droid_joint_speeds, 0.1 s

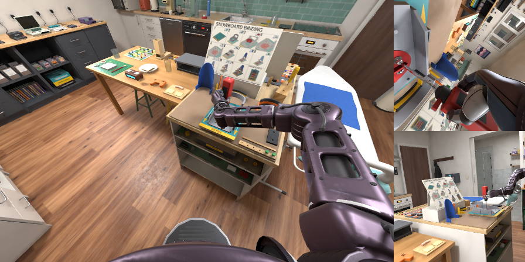R joints 86 29 -114 88 -8 -63 31, 686 -137 178, 75 -64 -17, 65 76 0, 36, tips 12 13 104, 20 62 105, 5 62 105, -8 36 47, -18 35 43. Torso joints 720. Base. Head 0 50. Camera 128 -2 576, 64 0 -77, 0 -100 0

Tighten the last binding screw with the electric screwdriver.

[0.00, 0.01, 0.00, 0.02, -0.01, -0.02, 0.00, 0.74, 0.000, 0.000, 0.000, 0.000, 0.000, 0.000, 0.000, 0.000, 0.000, 0.000, 0.000, 0.000, 0.000, 0.000, 0.000, 0.000, 0.000, 0.000, 0.00, 0.00, 0.00]
